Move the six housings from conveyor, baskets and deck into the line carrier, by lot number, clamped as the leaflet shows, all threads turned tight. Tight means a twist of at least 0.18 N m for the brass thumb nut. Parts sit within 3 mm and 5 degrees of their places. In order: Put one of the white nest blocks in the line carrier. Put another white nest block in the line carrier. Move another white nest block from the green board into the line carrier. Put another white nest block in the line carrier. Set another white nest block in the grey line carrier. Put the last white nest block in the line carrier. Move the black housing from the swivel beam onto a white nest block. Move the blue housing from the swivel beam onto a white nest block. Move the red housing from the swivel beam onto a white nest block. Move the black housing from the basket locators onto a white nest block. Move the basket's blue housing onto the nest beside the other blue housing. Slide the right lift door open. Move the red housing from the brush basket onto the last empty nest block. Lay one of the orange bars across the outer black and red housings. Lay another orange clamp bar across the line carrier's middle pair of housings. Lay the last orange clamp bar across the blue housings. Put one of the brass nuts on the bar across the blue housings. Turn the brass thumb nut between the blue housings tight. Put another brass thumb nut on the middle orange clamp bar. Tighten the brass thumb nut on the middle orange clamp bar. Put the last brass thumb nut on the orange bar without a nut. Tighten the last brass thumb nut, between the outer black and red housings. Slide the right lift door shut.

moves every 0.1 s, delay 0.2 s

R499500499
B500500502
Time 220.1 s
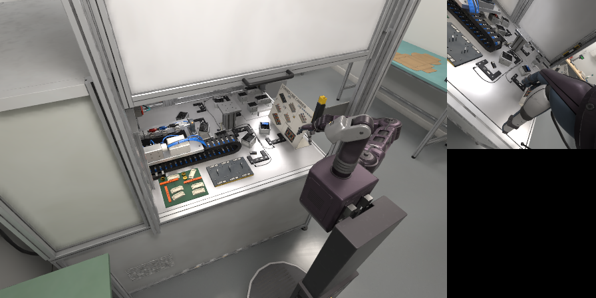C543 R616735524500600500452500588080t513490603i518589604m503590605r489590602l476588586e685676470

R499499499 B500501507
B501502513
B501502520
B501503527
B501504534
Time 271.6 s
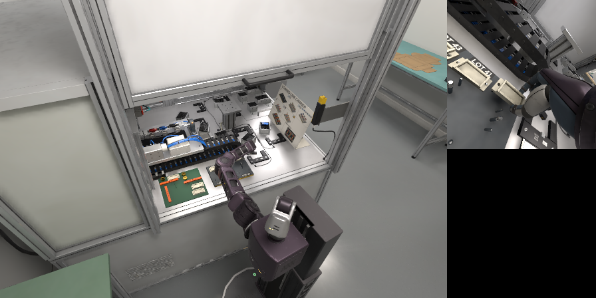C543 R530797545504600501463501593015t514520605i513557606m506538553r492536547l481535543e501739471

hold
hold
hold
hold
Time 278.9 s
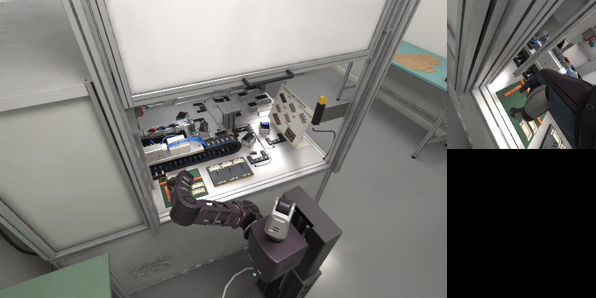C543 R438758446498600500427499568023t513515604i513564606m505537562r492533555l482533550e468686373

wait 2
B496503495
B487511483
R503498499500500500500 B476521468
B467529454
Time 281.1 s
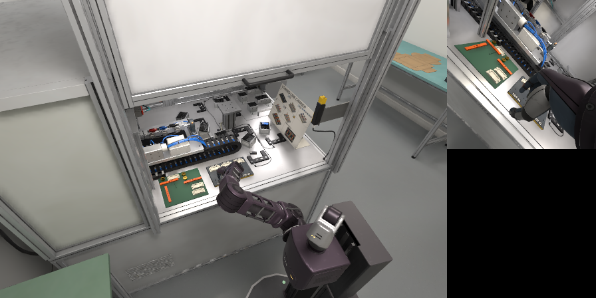C543 R498758464499600500448499585023t513515604i513564606m505537562r492533555l482533550e507687386

R478526514500504500500
R474531516500504500500
R472533517501505500500
R471534518501505500500e487528520
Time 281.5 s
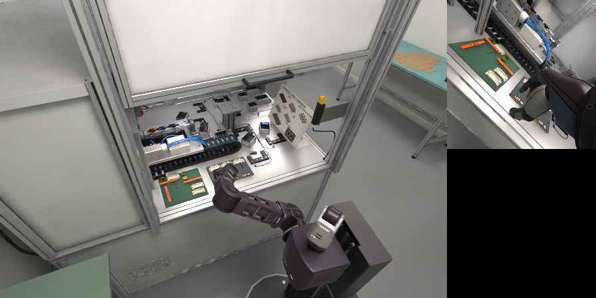C543 R491768469499600499451500587023t513515604i513564606m505537562r492533555l482533550e501696392

R471534518500505500500
R471534518500505500500
R471534518501505500500
R473531517501504501500
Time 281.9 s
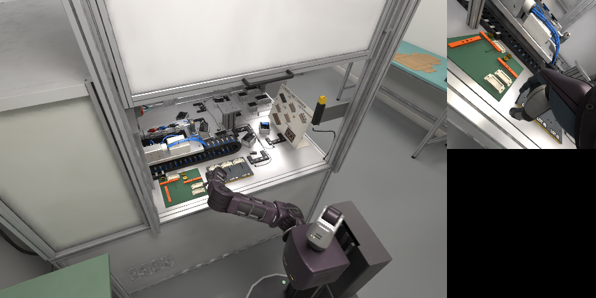C543 R481780476500600499457500590023t513515604i513564606m505537562r492533555l482533550e498704398

R476527514501504501500
R482521511
R488514507500502500500
R493508504
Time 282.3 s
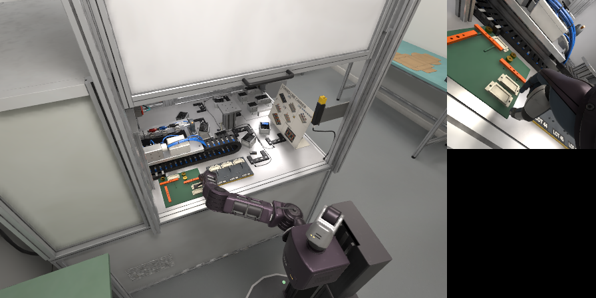C543 R470793483500600500463500593023t513515604i513564606m505537562r492533555l482533550e495717406

R497503502
R499500501
hold
hold
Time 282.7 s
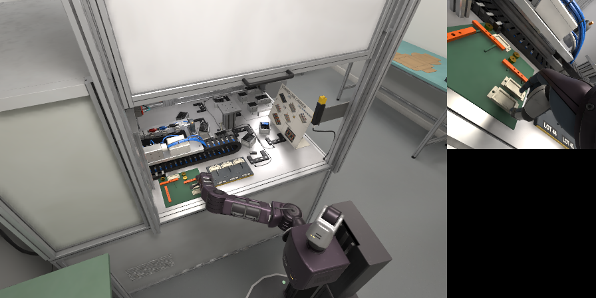C543 R466797486501600500464501593023t513515604i513564606m505537562r492533555l482533550e494723408

hold
R501500499
hold
hold
hold
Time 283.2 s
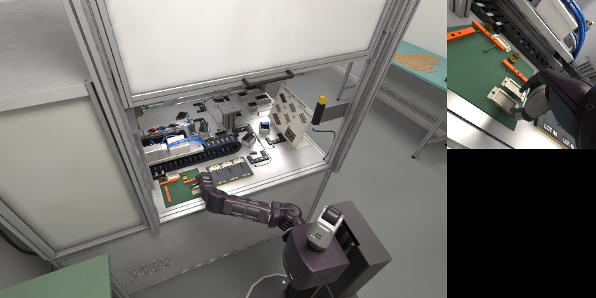C543 R465798486500600500464500593023t513515604i513564606m505537562r492533555l482533550e494724408

R502505498501501501500
R503511496
R503513496500501500500
R502511497e500506503
R501508499e500505505
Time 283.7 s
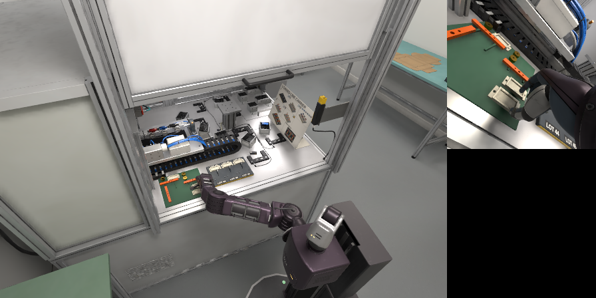C543 R466801485500600500465500594023t513515604i513564606m505537562r492533555l482533550e494725407

R501506499e500504505
R501504499
R502503499
R502502499
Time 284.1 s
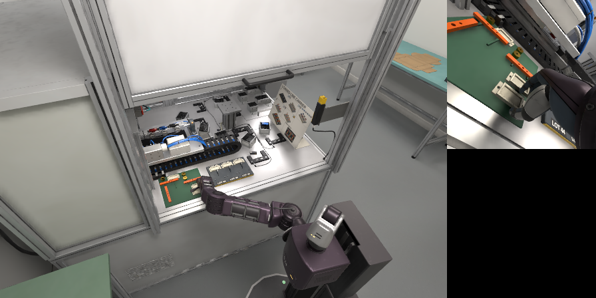C543 R466804485500600500465500594023t513515604i513564606m505537562r492533555l482533550e494727409

R502502499
R501502499
R501503499
hold
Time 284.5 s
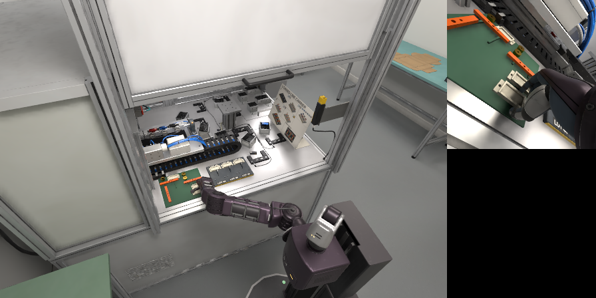C543 R466805485500600500465500594023t513515604i513564606m505537562r492533555l482533550e494728409

Ri500500499
hold
hold
hold
Rt500505500i500496500
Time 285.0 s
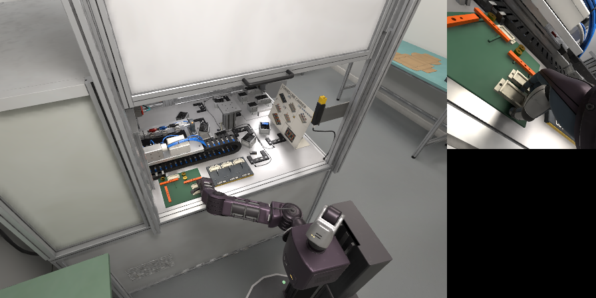C543 R466806485500600500465500594022t512515604i513563605m505537562r492533555l482533550e494728409

hold
hold
Rt500504500i500496500
Ri500496500
Rt500499500i500501500
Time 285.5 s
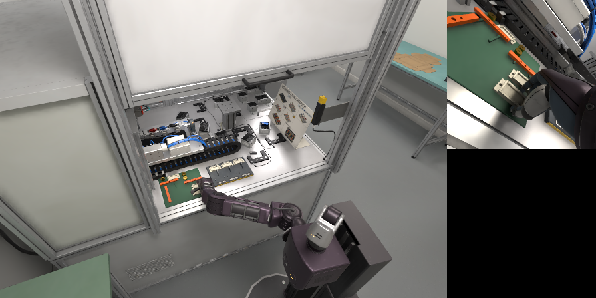C543 R466806485500600500465500594016t513519604i513560605m505537562r492533555l482533550e494728409

Rt500504499i500495499
Rt501510498i501490498m500500497r500500498l500500498
Rt501514497i502486497
R501499499r500500497
R501493499t501515496i502486496m500500497l501500498
R501483499r500500498
R508474502m500500497r500500498l501500498
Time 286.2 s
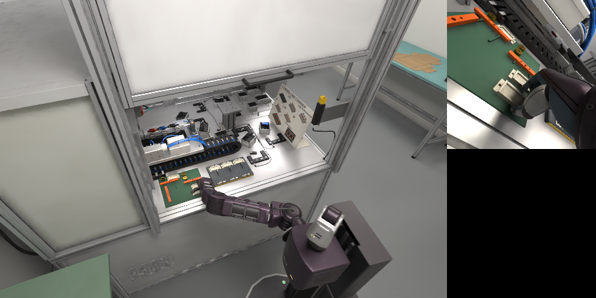C543 R466806485500600500465500594014t513521604i513558605m505537559r492533552l482533548e494728409

R521470509500501500500m500500497r500500498l500500498
R535471516e508469514
R543475520500501499500m500500498r500500498l500500498
R548479523
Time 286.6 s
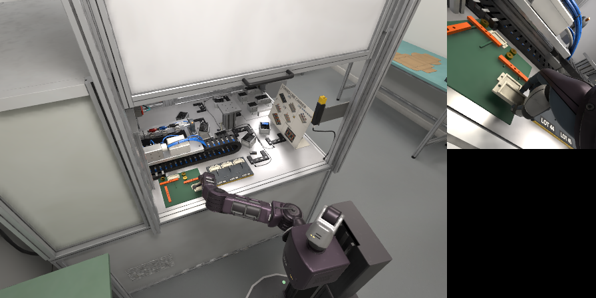C543 R473795488500600500466500594014t513521604i513558605m505537555r492533550l483533545e495718410

R549483524499500499500m500501498l500501499
R549487526498500500500
R549491527498499501500r499501499e515493534
R549494529499498501500e517496537
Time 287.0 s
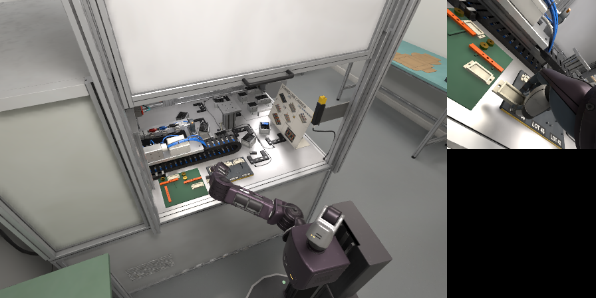C543 R492788498501600499466502594014t512521604i513558605m505537553r492533549l482533544e499711419

R550494529499498501500e519498538
R549496528499499502500e521501538
R550499527t502514496r500501499l500501499
R550502526500500502500
